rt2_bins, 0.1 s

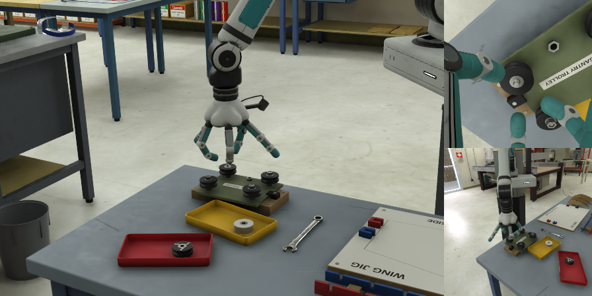R 599 -38 85, 0 0 -100, 71 70 0, 52, tips 0 -34 137, 112 -37 130, 20 27 136, -20 27 136, -112 -36 130. Base. Camera 965 1485 690, -21 -91 -35, -97 24 -4

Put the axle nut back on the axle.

0 122 133 127 128 128 128 194 128 131 128 128 128 128 127 126 128 129 126 128 128 128 128 128 128 128
